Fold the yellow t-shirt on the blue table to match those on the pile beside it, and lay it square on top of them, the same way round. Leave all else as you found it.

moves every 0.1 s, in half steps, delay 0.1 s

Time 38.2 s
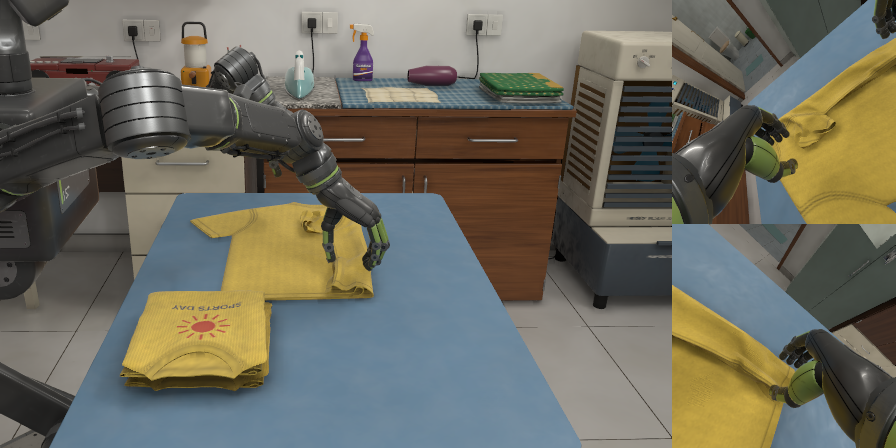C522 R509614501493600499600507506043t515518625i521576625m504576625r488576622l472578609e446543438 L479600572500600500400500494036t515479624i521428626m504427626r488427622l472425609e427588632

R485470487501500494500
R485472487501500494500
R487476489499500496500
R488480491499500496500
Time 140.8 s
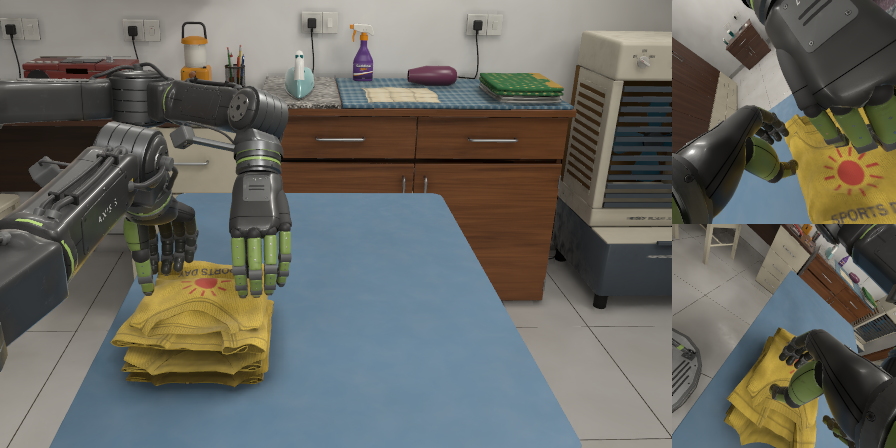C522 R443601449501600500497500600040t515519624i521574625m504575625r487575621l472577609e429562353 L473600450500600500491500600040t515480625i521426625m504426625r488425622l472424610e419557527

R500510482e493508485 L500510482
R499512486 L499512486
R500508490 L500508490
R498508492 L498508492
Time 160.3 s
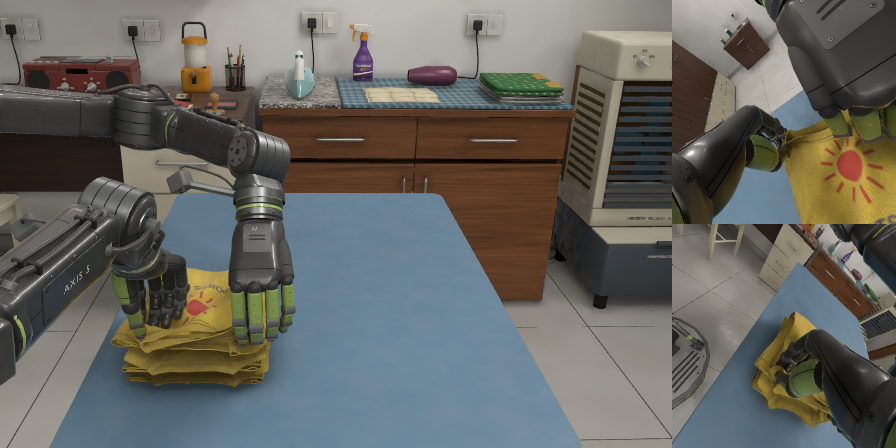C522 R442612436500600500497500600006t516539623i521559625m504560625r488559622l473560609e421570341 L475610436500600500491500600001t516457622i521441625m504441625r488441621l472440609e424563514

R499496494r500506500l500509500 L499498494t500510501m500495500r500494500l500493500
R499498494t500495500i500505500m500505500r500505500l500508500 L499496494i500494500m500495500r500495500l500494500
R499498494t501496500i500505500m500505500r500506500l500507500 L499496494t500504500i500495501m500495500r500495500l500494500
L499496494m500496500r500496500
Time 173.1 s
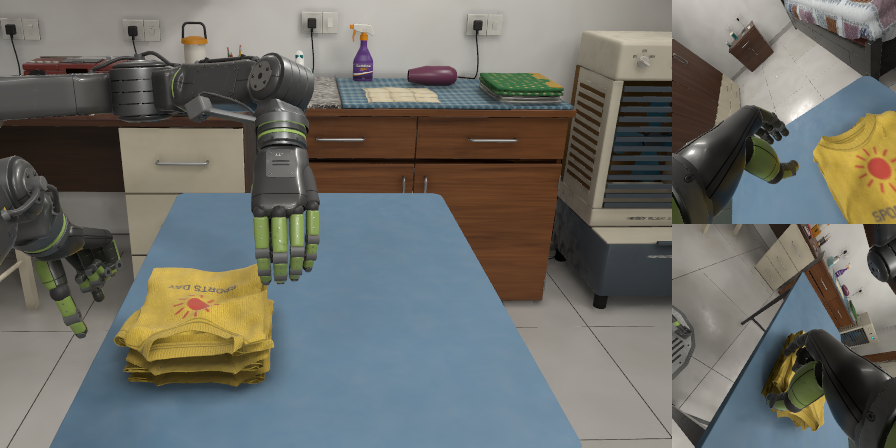C522 R426604434526597502495500600046t515505624i515589625m506543574r490540566l479539560e418564334 L482586436500600500491500600042t515481624i521425625m504425625r488424622l472423609e427550507

R505460460500510510500
R507460459500510510500
R507462457500510510500
R509464457498510511500
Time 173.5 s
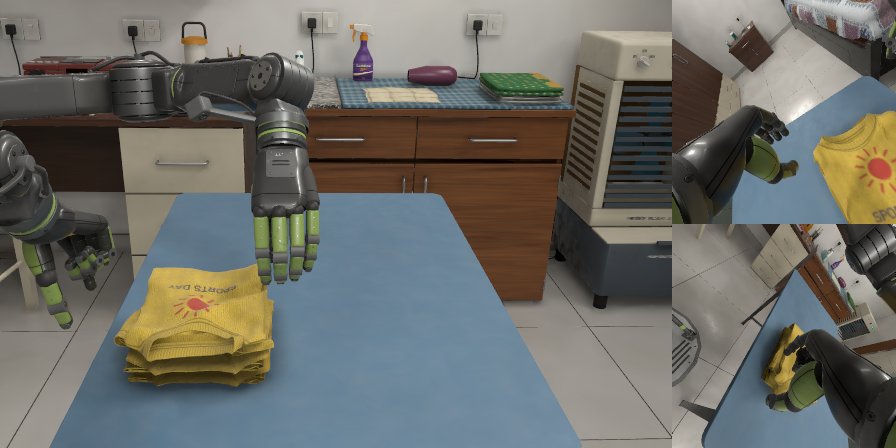C522 R427595424519598501502499600046t515505624i515589625m506543574r490540566l479539560e412559326 L482586436500600500491500600042t515481624i521425625m504425625r488424622l472423609e427550507

R509466459498510511500
R511468458500510510500
R511474460500510510500
R512478462500510510500
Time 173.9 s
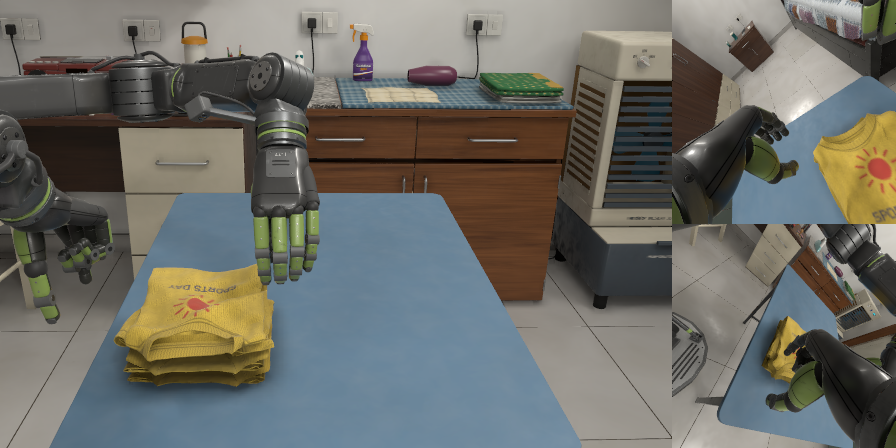C522 R429588414511599500509499600046t515505624i515589625m506543574r490540566l479539560e406555319 L482586436500600500491500600042t515481624i521425625m504425625r488424622l472423609e427550507

R510482465500508508500
R511484467500508508500
R510488471499508506500
R509490475499506506500
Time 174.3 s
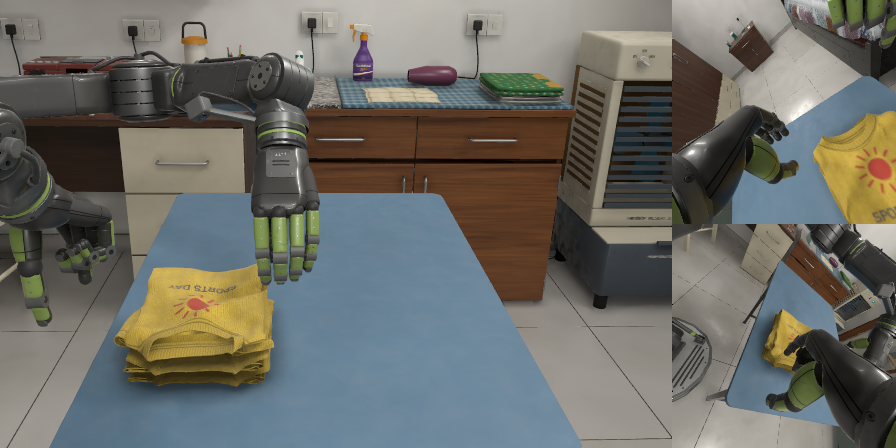C522 R432584406504600500516499599046t515505624i515589625m506543574r490540566l479539560e400554315 L482586436500600500491500600042t515481624i521425625m504425625r488424622l472423609e427550507

R508494480499504506500
R507496484501504504500
R502496491
hold
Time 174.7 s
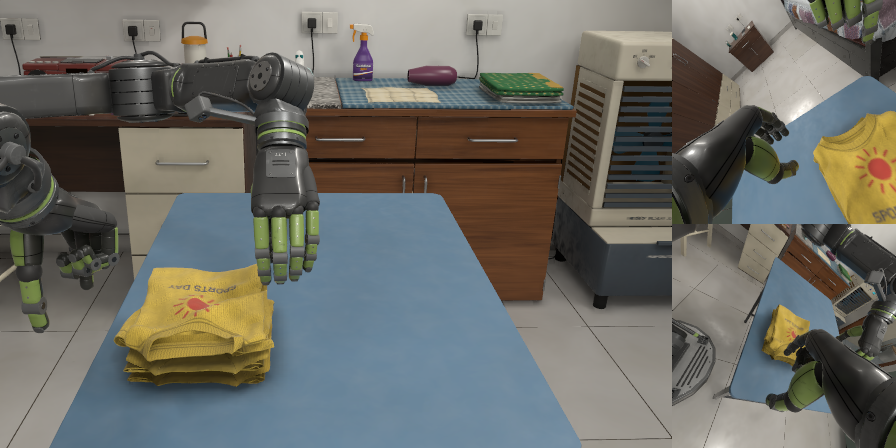C522 R434583401500600500520500598046t515505624i515589625m506543574r490540566l479539560e397554313 L482586436500600500491500600042t515481624i521425625m504425625r488424622l472423609e427550507

hold
hold
hold
L492496512500496500500t500506500i500494500m500494500r500494500l500494500
L489494523500492500500t500518500i500483500m500483500r500484500l501486499
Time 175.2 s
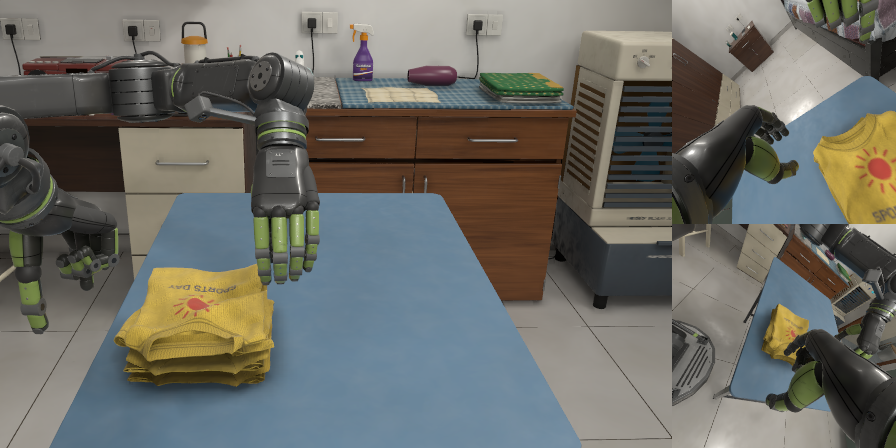C522 R434583400500600501520499598046t515505624i515589625m506543574r490540566l479539560e397554313 L482586436500600500490500600042t515481624i521425625m504424625r488424622l472422609e427550507

L487490534500492500500t500518500i500482500m500482500r500484500l501485498
L486488538500490500500m500488500r500488500
L483488543500488500500l500495498
L482488545500488500500
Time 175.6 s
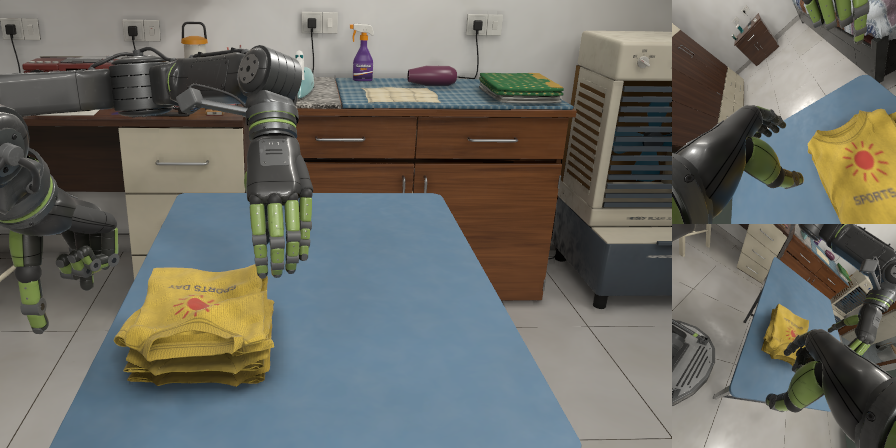C522 R434583401500600501520499598046t515505624i515589625m506543574r490540566l479539560e397554313 L479585443500600500483500599078t515500624i521406625m504406625r487407622l473406608e424550515

L481486550500486500500
L480484554500484500500
L477484559500482500500e468488559
L475486561500482500500e466486557
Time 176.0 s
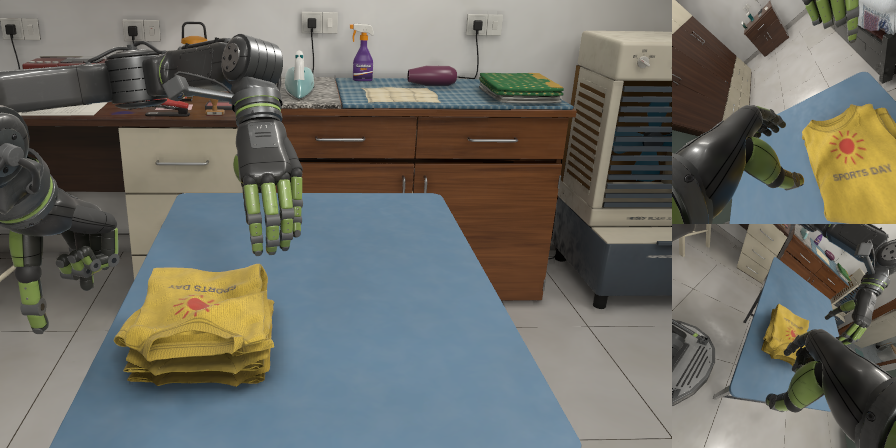C522 R434583401500600501520499598046t515505624i515589625m506543574r490540566l479539560e397554313 L475582454501600500472500596080t515501624i521406625m504406625r487406622l473406607e419549527

Re500492500 L474488565500482502500
L474488567500482502500
L474488567500482500500
L473490568500480500500
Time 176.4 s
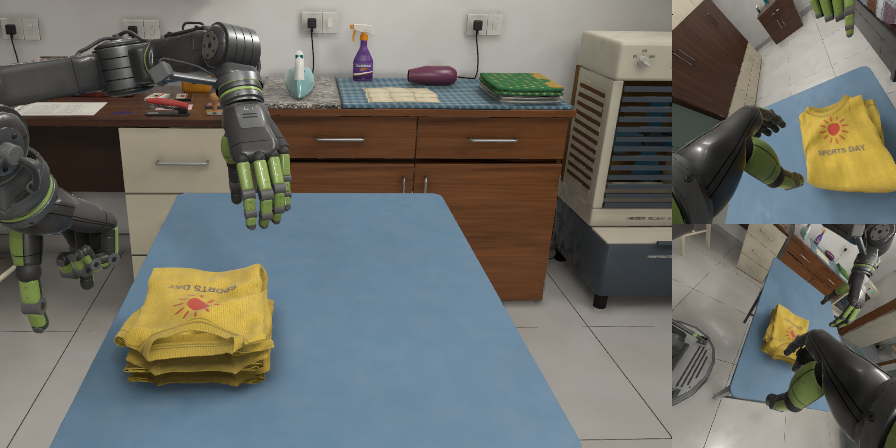C522 R434583401500600501520499598046t515505624i515589625m506543574r490540566l479539560e396553313 L470580468500600500459500591080t515501624i521406625m504406625r487406622l473406607e411547540

L471490570500480500500
L469492569500480500500
L466494567500480502500
L464494566500482502500
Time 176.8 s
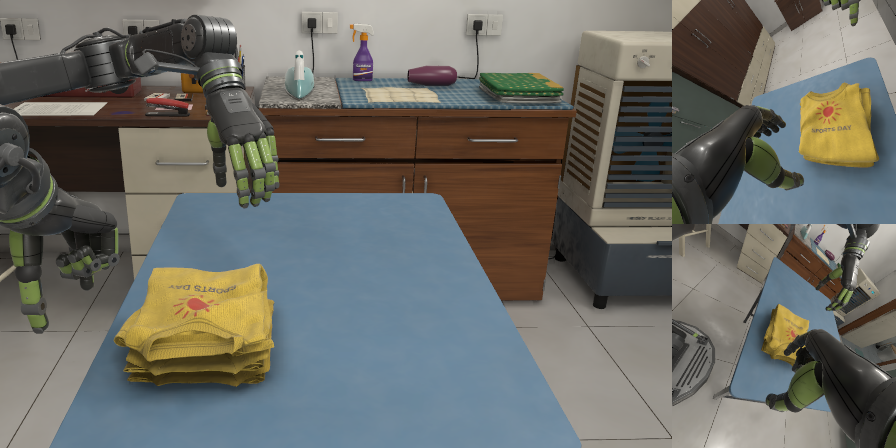C522 R434583401500600501520499598046t515505624i515589625m506543574r490540566l479539560e396553313 L463578483501600500445500584080t515501624i521406625m504406625r487406622l473406607e399547551

L459494565500482500500
L457494563500480500500
L456494559500482502500
L456494557500482502500
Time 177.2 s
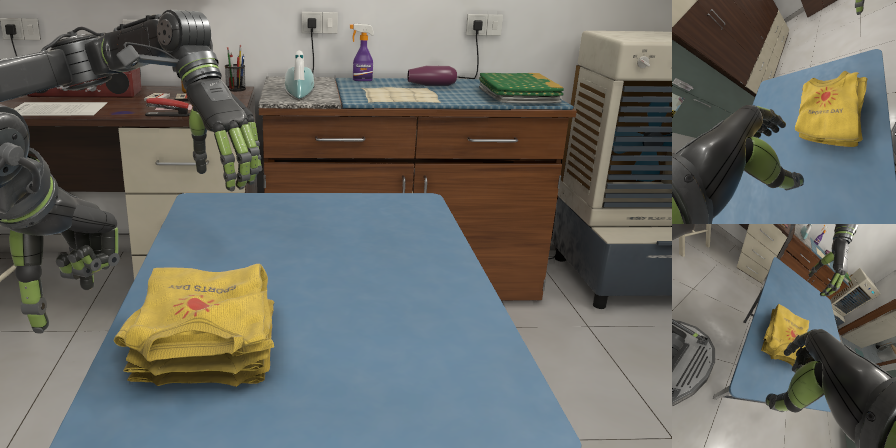C522 R434583401500600500520500598046t515505624i515589625m506543574r490540566l479539560e396553313 L455577497500600500434501575080t515501624i521406625m504406625r487406622l473406607e385548560

L455494555500482500500
L456494551502484500500
L456496549500484500500
L457496545500486500500
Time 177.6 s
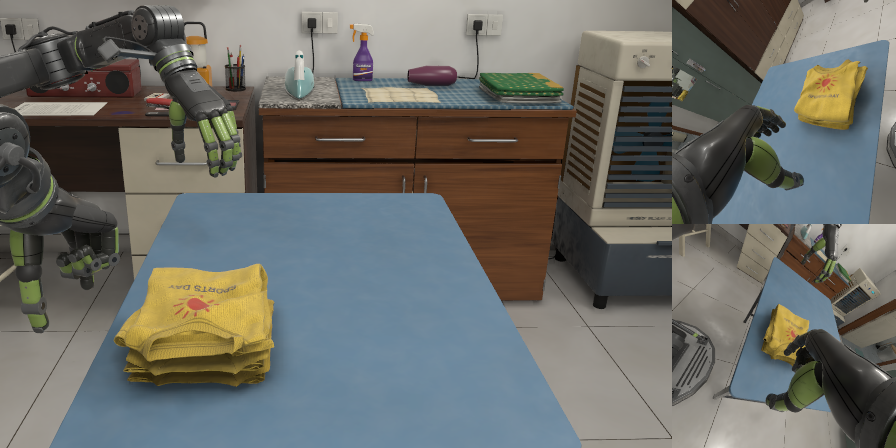C522 R434583401500600500520500598046t515505624i515589625m506543574r490540566l479539560e397553313 L445577509501600500425500566080t515501624i521406625m504406625r487406622l473406607e371549566

L460496542500486502500
L462496540500486502500
L467498534500490500500
L470498530500490500500
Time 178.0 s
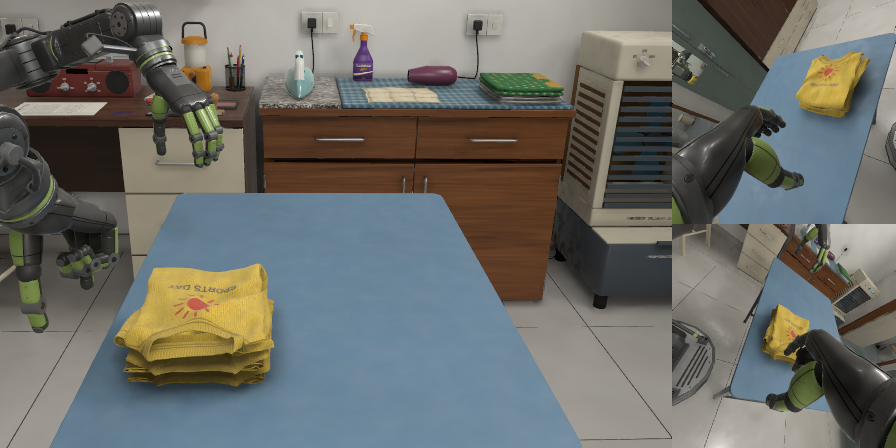C522 R434583401500600500520500598046t515505624i515589625m506543574r490540566l479539560e397553313 L437576518500600500418500557080t515501624i521406625m504406625r487406622l473406607e357550569

L473498525500492500500
L478498519500494500500
L488498511500496502500
hold
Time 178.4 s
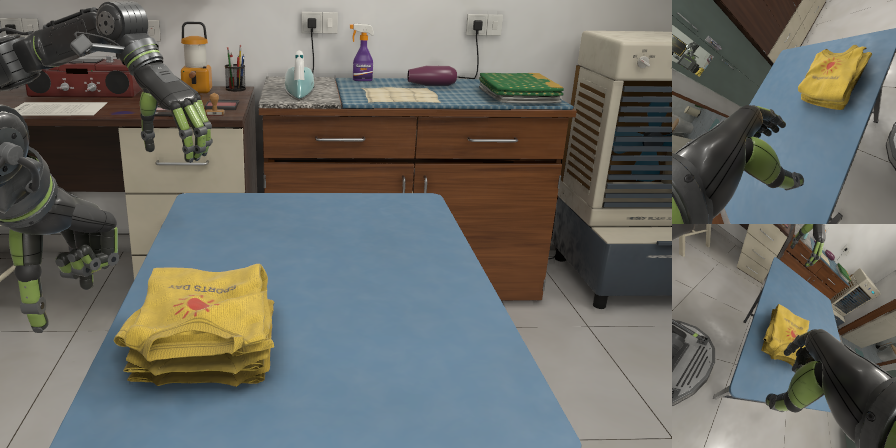C522 R434583401500600500520500598046t515505624i515589625m506543574r490540566l479539560e397553313 L431576523501600499415501553080t515501624i521406625m504406625r487406622l473406607e348550569

hold
hold
hold
hold
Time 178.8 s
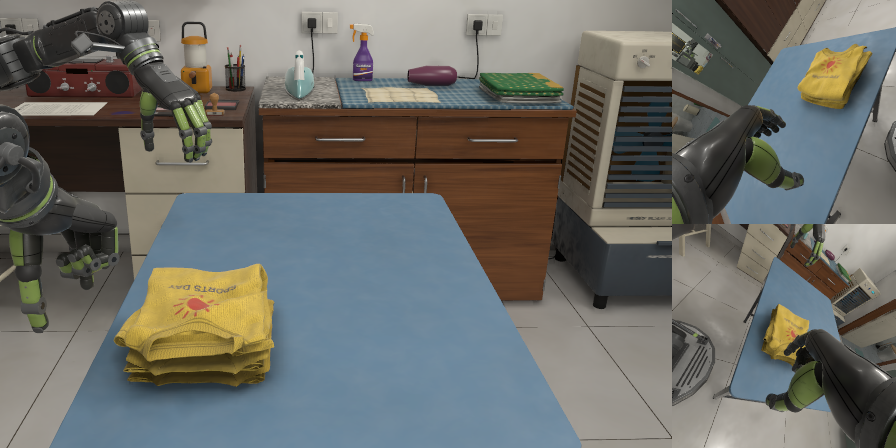C522 R434583401500600500520500598046t515505624i515589625m506543574r490540566l479539560e397553313 L432576523500600500415500552080t515501624i521406625m504406625r487406622l473406607e348550569

hold
L500498498
hold
hold
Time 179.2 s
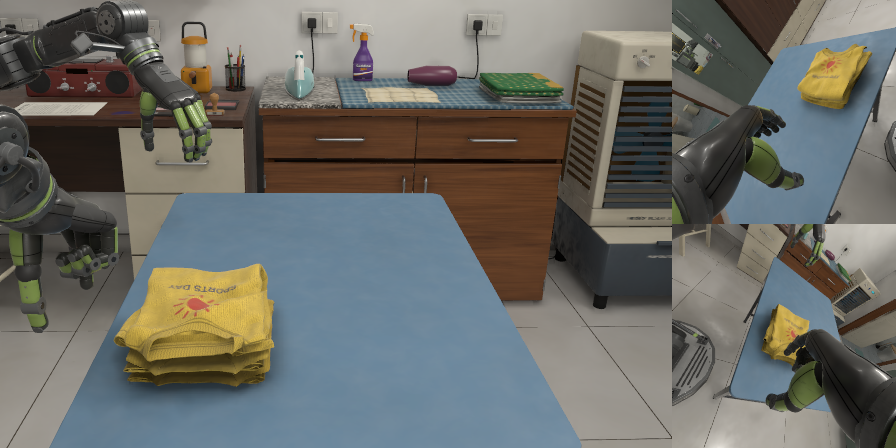C522 R434583401500600500520500598046t515505624i515589625m506543574r490540566l479539560e397553313 L432576523500600500415500552080t515501624i521406625m504406625r487406622l473406607e348550569

hold
hold
hold
hold
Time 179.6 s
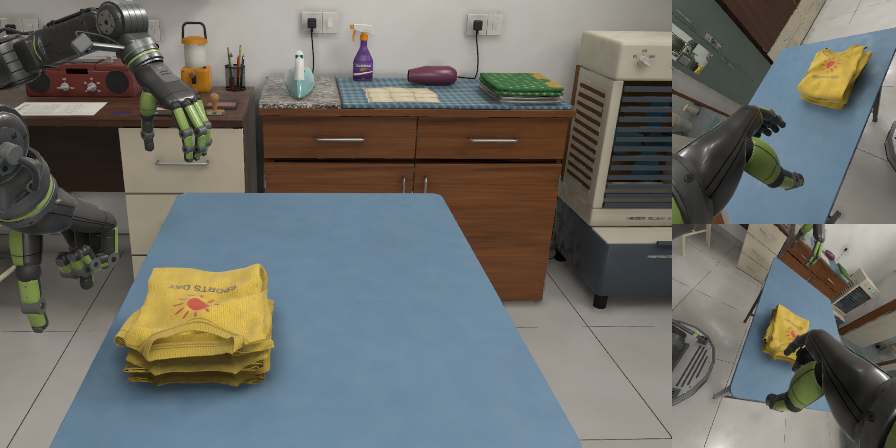C522 R434583401500600500520500598046t515505624i515589625m506543574r490540566l479539560e397553313 L432576523500600500415500552080t515501624i521406625m504406625r487406622l473406607e348550569

done
